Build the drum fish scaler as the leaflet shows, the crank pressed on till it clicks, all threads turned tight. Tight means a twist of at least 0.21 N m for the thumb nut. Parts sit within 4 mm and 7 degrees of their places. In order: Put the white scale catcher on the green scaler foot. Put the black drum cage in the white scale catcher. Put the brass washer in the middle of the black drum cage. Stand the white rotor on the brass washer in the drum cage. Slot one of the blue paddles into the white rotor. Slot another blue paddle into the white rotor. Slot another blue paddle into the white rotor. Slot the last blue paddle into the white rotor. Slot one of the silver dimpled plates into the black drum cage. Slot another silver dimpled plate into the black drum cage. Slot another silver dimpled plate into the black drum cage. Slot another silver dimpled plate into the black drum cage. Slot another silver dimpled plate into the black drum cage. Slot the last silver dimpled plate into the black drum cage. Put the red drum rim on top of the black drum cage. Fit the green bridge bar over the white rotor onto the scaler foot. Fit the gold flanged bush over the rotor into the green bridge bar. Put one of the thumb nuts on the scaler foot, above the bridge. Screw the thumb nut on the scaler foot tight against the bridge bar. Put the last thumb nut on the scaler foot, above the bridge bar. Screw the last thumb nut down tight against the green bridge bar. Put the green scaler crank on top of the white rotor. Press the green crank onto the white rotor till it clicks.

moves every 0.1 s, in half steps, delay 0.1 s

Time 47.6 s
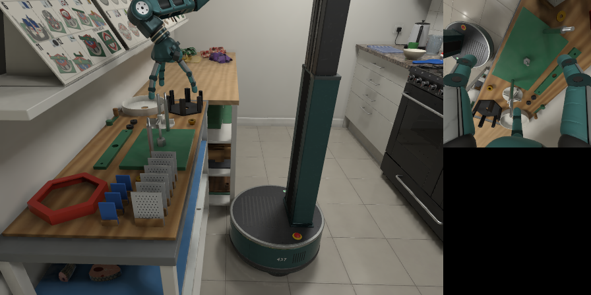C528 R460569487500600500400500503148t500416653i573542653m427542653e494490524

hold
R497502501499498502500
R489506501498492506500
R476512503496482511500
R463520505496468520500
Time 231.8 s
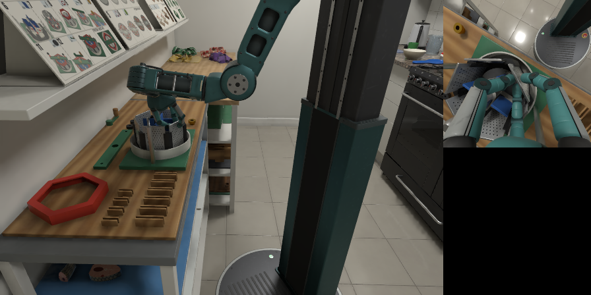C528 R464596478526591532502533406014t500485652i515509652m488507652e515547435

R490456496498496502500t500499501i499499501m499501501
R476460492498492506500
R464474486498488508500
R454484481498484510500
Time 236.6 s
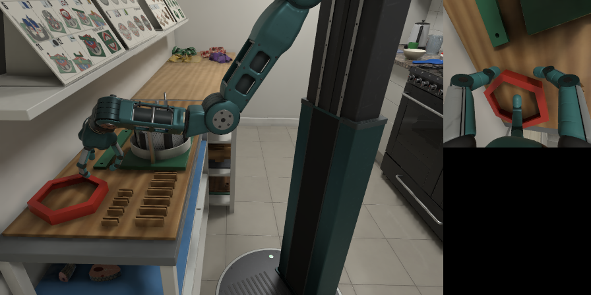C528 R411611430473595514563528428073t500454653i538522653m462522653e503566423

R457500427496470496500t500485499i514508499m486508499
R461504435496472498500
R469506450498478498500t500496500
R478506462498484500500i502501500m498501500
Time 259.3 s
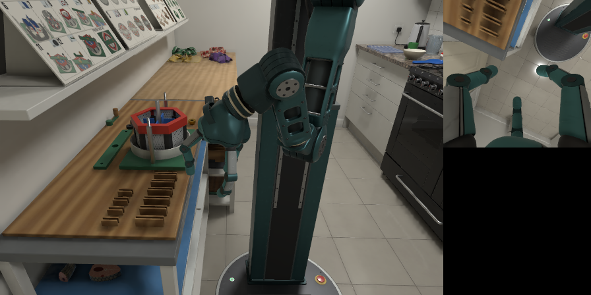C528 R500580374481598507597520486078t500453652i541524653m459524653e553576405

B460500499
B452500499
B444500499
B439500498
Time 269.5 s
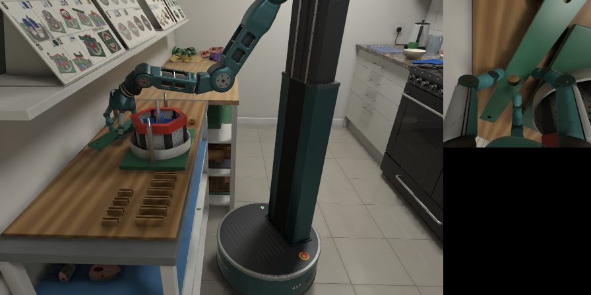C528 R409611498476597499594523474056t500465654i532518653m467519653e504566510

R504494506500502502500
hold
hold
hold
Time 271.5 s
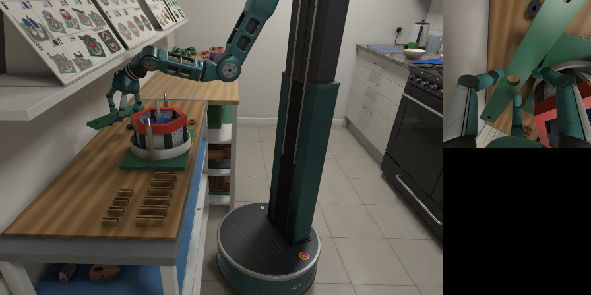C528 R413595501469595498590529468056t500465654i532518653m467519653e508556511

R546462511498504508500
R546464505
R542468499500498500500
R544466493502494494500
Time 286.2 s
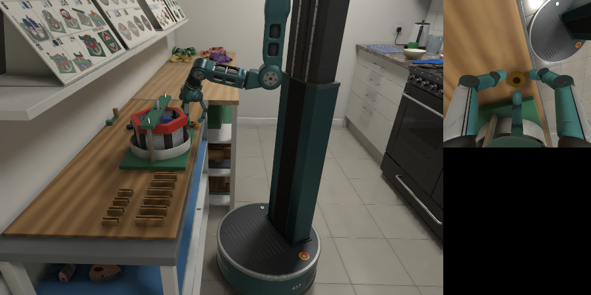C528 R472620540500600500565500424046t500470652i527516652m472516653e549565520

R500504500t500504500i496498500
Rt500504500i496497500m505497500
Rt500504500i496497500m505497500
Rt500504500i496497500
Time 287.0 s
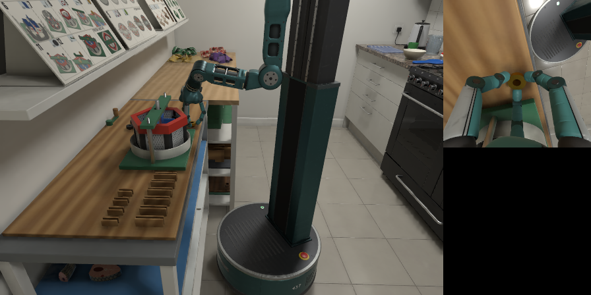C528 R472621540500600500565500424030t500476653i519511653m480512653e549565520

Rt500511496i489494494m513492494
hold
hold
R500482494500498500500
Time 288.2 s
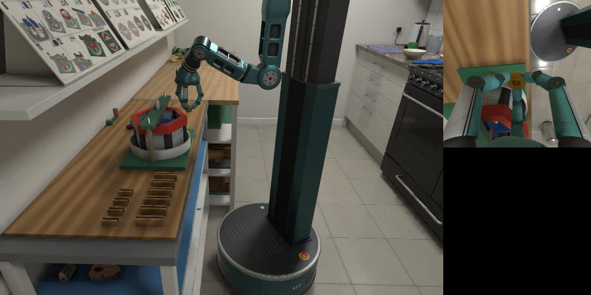C528 R471595523498600501581502442027t500477652i518510652m482511652e546566520

R477436442498478498500i486491493m515490492
R469438440498476498500i486491493m515490492
R459438437498474500500i486491493m515489492
R453442433500472500500i486491493m515489492
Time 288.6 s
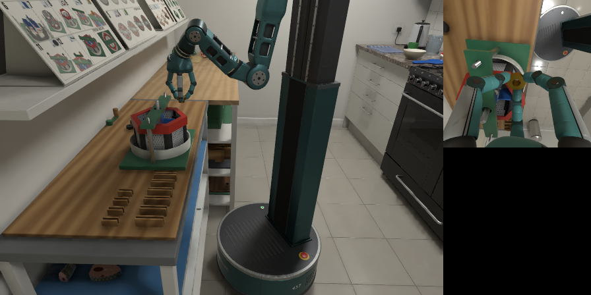C528 R465581510499600500590501457027t500477652i518510652m482511652e534565517

R451448433500472498500i486491493m515489492
R455460439498476498500i486491493m515489492
R461472446498478500500i487491493m515489492
R467484456500482500500i487491493m515489492
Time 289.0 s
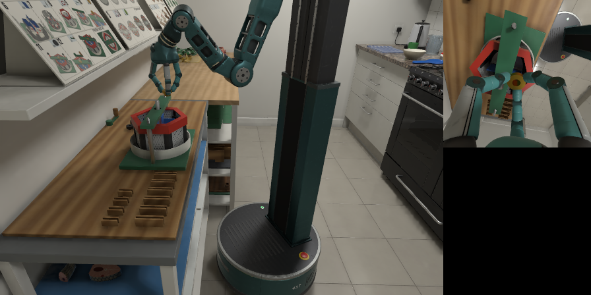C528 R455572496499600500597501475027t500477652i518510652m482511652e518560510

R474494464500486500500i487491493m515489492
R478504470500488500500i487491493m514489492
R480510474498490500500i487490493m514489492
Ri487490493m514489492
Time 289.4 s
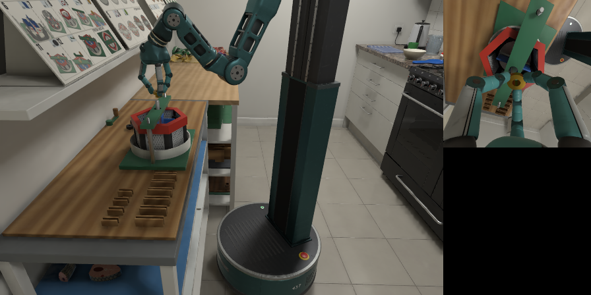C528 R450571488500600501599500486027t500477652i518510652m482511652e513557506

R496502496i487490493m514489492
Ri487490493m514489492
Ri487490493m514489492
Ri487490493m514488492
R502500502500500504500i487490493m514488492
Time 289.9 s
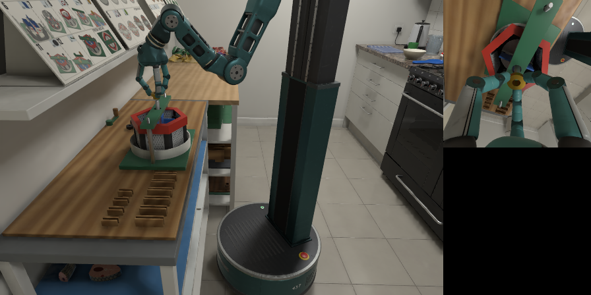C528 R449572487500600500599500487027t500477652i518510652m482511652e512557505

R502502502500500506500i487490493m514488492
R502506502500500506500i487490493m514488492
R500506500i487490493m514488492
R500506500i487490493m514488492
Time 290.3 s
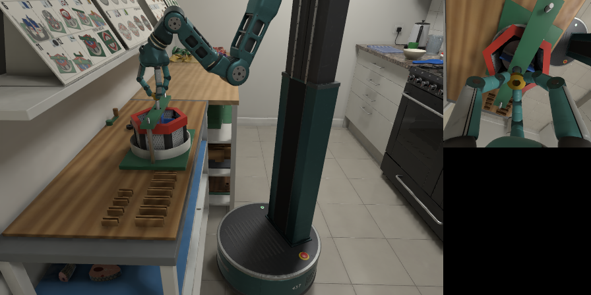C528 R449573488496600500599504487027t500477652i518510652m482511652e514558506

R498508500i487490493m514488492
R500512500t500514493i487490493m514488492
R500514500i487490493m514488492
R500522500t500514494i487490493m514488492
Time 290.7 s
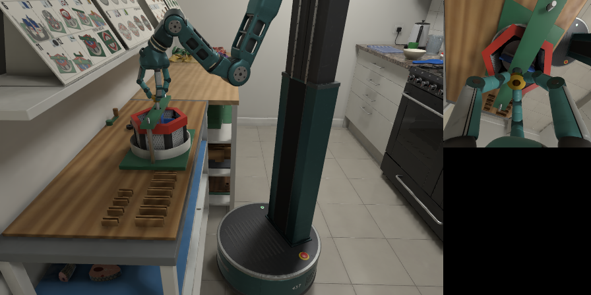C528 R449575487496600500599504487026t500478652i518510652m482511652e515558506

R500528500i487490493m514488492
R500524502i487490493m513488492
R500514500i488490493m513487492
Ri488490493m513487492
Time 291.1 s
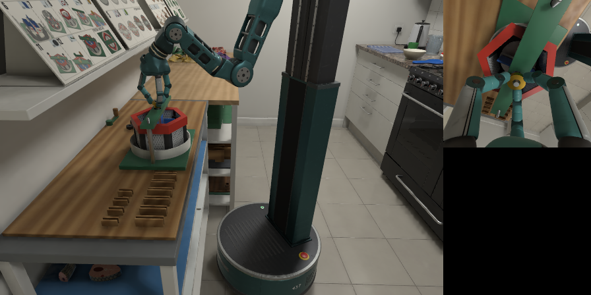C528 R449580488496600500599504487027t500477652i518510652m482511652e518560508

Ri488490493m513487492
Ri488489493m513487492
Ri488489493m513487492
Ri488489493m513487492
R500502500498500500500i488489493m513487492
R498504500496500498500i488489493m513487492
R498504502i488489493m513487492
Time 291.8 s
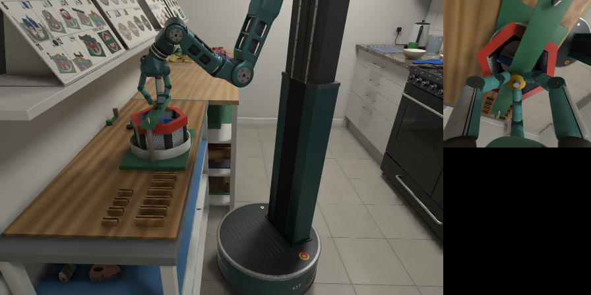C528 R449580487496600499599504487027t500477652i518510652m482511652e519560508

R500506500i488489493m513487492
R500508500i488489493m513487492
R500508500i488489493m513487492
Ri488489493m513487492
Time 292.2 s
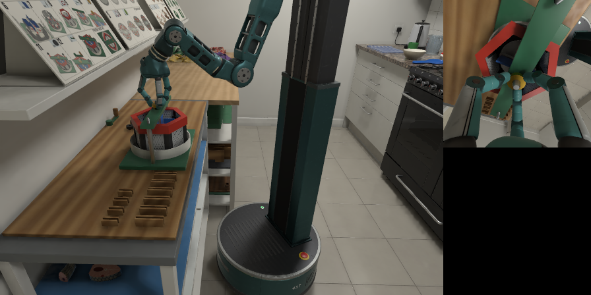C528 R448582487497600498599503487027t500477652i518510652m482511652e519560508

R500502500i488489493m513487492
Ri488489493m513487492
Ri488489493m513487492
Rt500511495i491492495m510491494
Rt500504499i497497499m503497499
Rt500499500i501500500m499500500
Rt500499500
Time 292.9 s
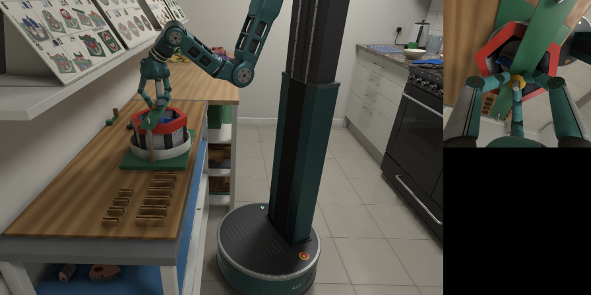C528 R448583487497600498599503487027t500477652i518511652m481511652e519560508

Rt500498500i501501500m499501500
Rt500498500i502501500m498501500
R500500500500498500500t500495500i506503500m494503500
Rt500492500i508505500m492505500
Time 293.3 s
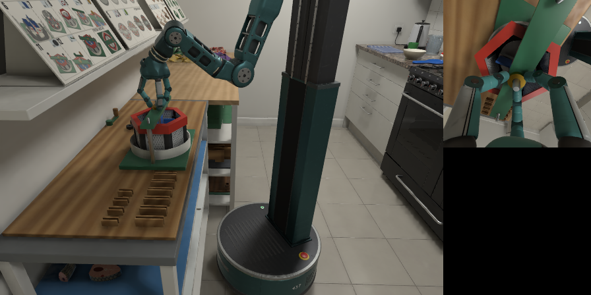C528 R448583487497600498599503487032t500474653i520512652m479512653e519560508

R500498500500500500500t500494500
R498482500500502502500
R492468502t500499500
R482474506500502504500
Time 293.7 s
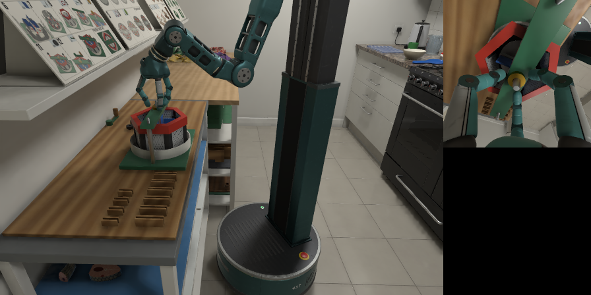C528 R448581487496600498599503487048t500467653i528516652m472516653e519560508

R472488510500504508500
R470498514500506510500
R472500518500506510500
R470502526500506510500
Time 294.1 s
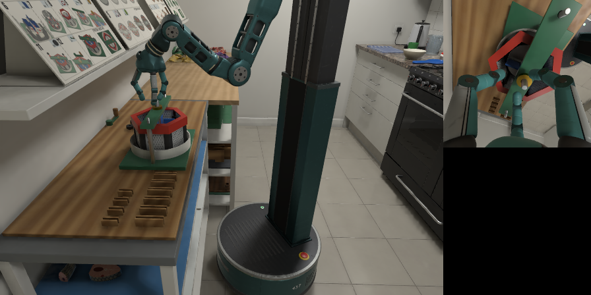C528 R443578489491600498598508484049t500467653i528516652m471517653e516559508

R466508536500506514500
R465516552500508516500
R465524564500510516500
R463530570498510516500
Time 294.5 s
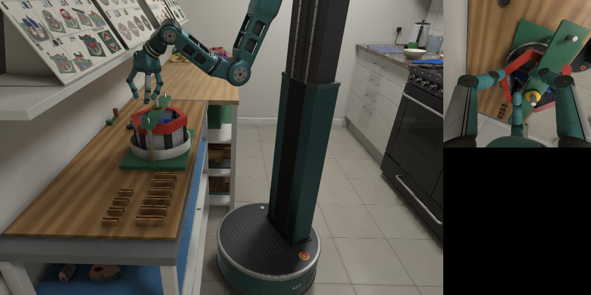C528 R436579497482598499596517479049t500467653i528516652m471517653e517560511

R463538572498508512500
R465542564500506508500
R463546556500506502500
R459554551500506498500
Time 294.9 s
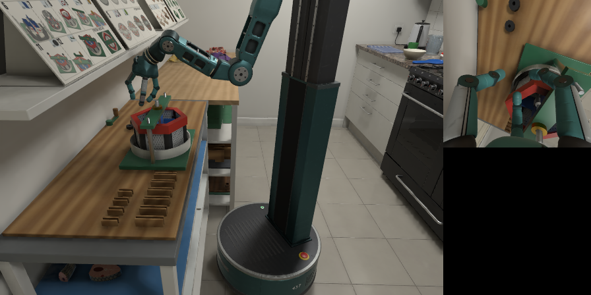C528 R427587512474597499593525473049t500467653i528516652m471517653e519561516

R453562551500506496500
R449572551502504492500
R445576549502504490500
R447574543500504488500
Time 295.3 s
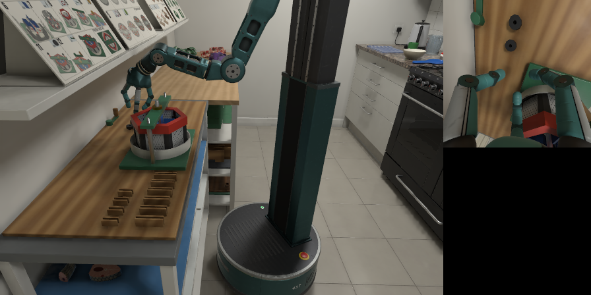C528 R418601524478598500593521470049t500467653i528516652m471517653e512558520

R450568537500504488500
R460552529500502490500
R472536520500500492500
R486518512
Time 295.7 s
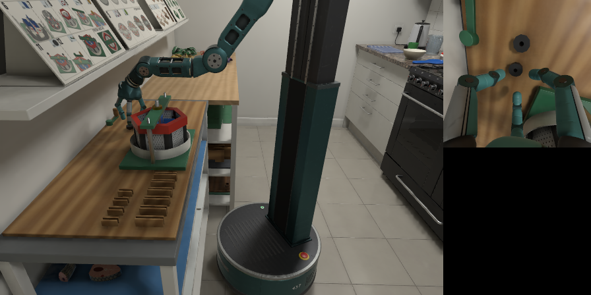C528 R408615532488599500594512467049t500467653i528516652m471517653e497550523

hold
hold
R500498498
R498502498500502498500t500503500i498499500m503498500
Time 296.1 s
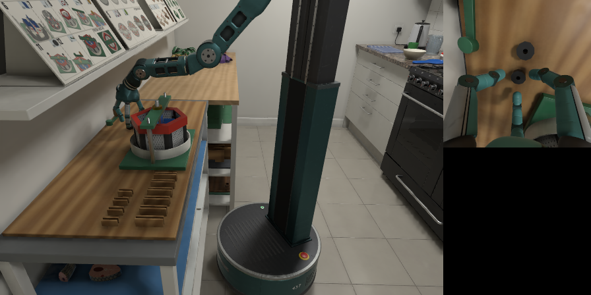C528 R406617534489599500594510467049t500467653i528516652m471517653e493547524

R496512498500502492500t500505500i496498500m505497500
R496520498500502488500t500505500
R496524500500500486500t500505500i496498500m505497500
R500522500500500488500t500505500i496498500m505497500
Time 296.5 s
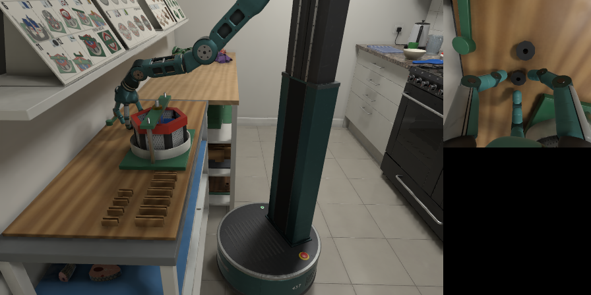C528 R406620533494600500594506466042t500471653i526515652m475514653e488543524

R502512500500500492500t500505500i496498500m505497500
Rt500505500i496498500m505497500
Rt500505500i496497500m505497500
Rt500505500i496497500m505497500
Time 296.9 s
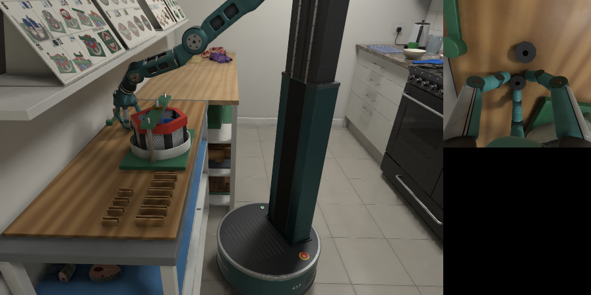C528 R406623533501600500594500466030t500477653i521512653m480511653e481535524

Rt500503498i496498498m505497497
Rt500509495i488493494m512493493
Rt500515492i481489489m519489488
Rt500517492i480488489m520488488
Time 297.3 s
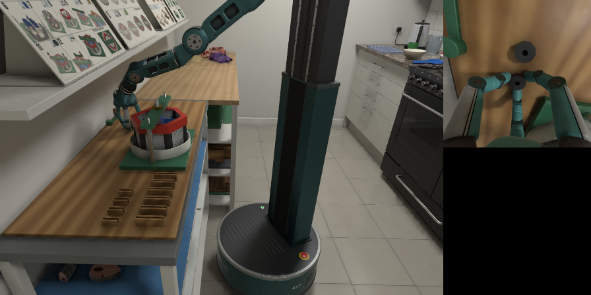C528 R406623533500600500594500466026t500479652i520511652m482510653e481535524

hold
R500498500i481489490
R508488498500500502500
R516478496500500504500
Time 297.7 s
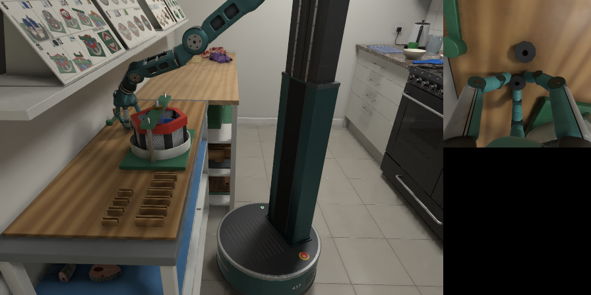C528 R406623533500600500594500466025t500479652i519511652m483510652e481535524

R532472494502500506500
R544466491502500508500
R558456487500500506500
R562440485500500506500
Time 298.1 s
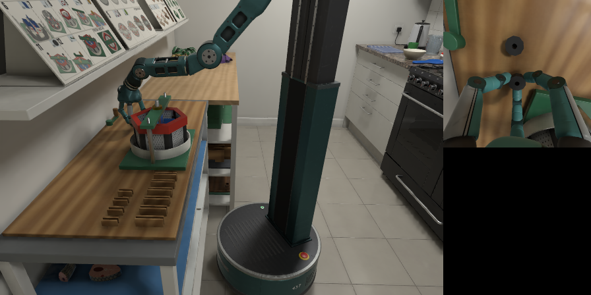C528 R412617532496600501594504466025t500479652i519511652m483510652e496549522

R562430485
R560424485500500502500
R558420483
R556418483500500500500
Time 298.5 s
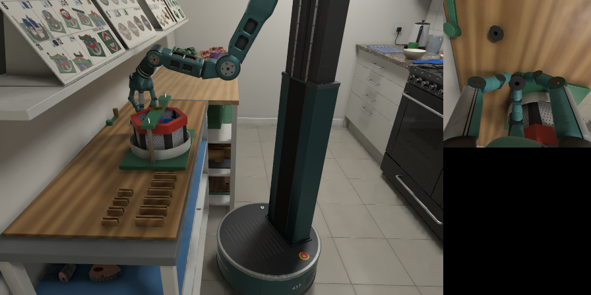C528 R425602529492600501594508466025t500479652i519511652m483510652e511558521

R548422483
R542426483500500496500
R536436486500500494500
R532448486500500494500
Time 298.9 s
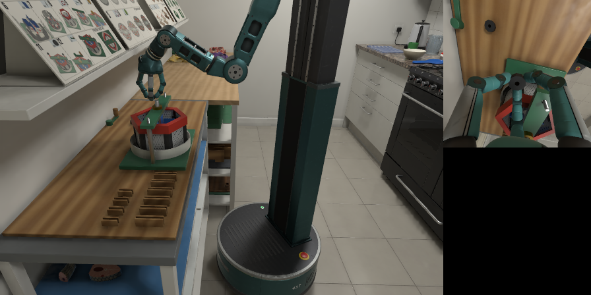C528 R436585525491600501594509466025t500479652i519511652m483510652e516560520

R530460486500500492500i482488490m519488489
R528470486500500492500
R526480486498500494500i482488490m518488489
R526490488498500494500i482488490m518488489
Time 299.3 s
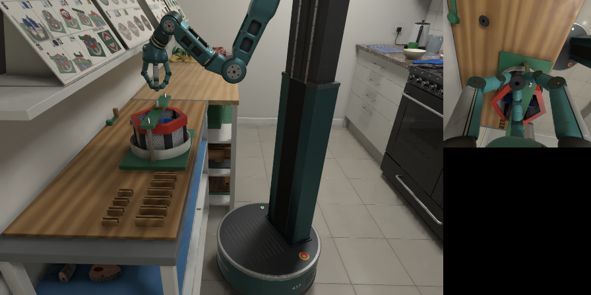C528 R443576522496600501594504466025t500479652i519511652m483510652e514559518

R526500488500500494500i482488490m518488489
R524508488500500494500i482488490m518488489
R518508492i482488490m518488489
R510504496500500496500i482488490m518488489
